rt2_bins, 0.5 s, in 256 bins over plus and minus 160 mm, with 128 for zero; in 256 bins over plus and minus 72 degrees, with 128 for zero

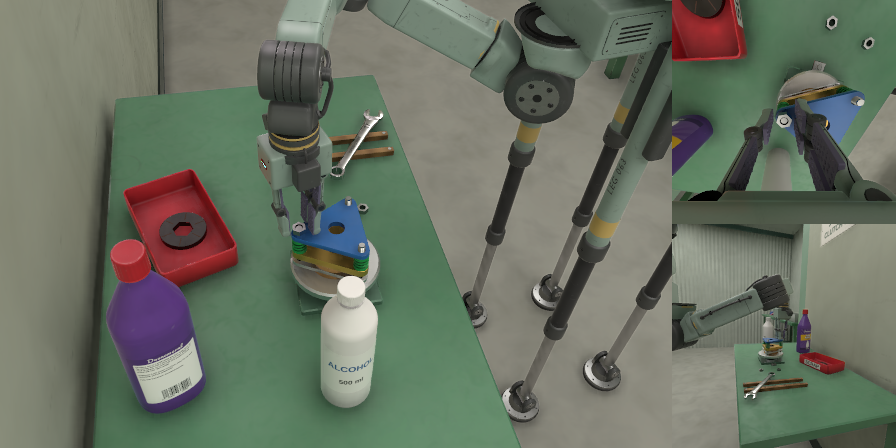R 689 147 141, 0 0 -100, -99 -13 0, 27. Base. Camera 847 765 816, -22 -64 -73, -95 31 2

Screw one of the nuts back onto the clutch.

0 131 130 128 128 128 228 197 128 128 128
